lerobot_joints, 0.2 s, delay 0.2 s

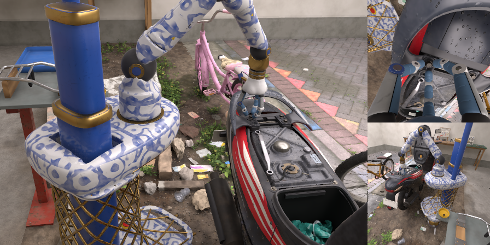R joints 52 37 28 110 -26 39 42, 436 -219 63, 0 1 -100, 63 -78 -1, 21, tips 0 -18 147, 16 9 147, -16 9 147. Torso joints 478. Base. Camera -696 -799 705, 68 55 -49, 64 -77 3
{"j1.pos": 52.4, "j2.pos": 37.3, "j3.pos": 27.7, "j4.pos": 110.5, "j5.pos": -26.0, "j6.pos": 38.8, "j7.pos": 42.1, "grip.pos": 15, "thumb_x.pos": 0.0, "thumb_y.pos": -18.4, "thumb_z.pos": 146.5, "index_x.pos": 16.2, "index_y.pos": 9.2, "index_z.pos": 146.8, "middle_x.pos": -15.7, "middle_y.pos": 8.8, "middle_z.pos": 146.8, "t1.pos": 478.0, "forward.pos": 0.0, "left.pos": 0.0, "turn_left.pos": 0.0}

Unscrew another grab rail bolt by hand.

{"j1.pos": 41.6, "j2.pos": 34.9, "j3.pos": 14.2, "j4.pos": 110.5, "j5.pos": -13.5, "j6.pos": 36.4, "j7.pos": 87.2, "grip.pos": 15, "thumb_x.pos": 0.0, "thumb_y.pos": -18.9, "thumb_z.pos": 147.0, "index_x.pos": 16.4, "index_y.pos": 9.4, "index_z.pos": 146.9, "middle_x.pos": -15.4, "middle_y.pos": 8.4, "middle_z.pos": 146.6, "t1.pos": 477.9, "forward.pos": 0.0, "left.pos": 0.1, "turn_left.pos": 0.0}
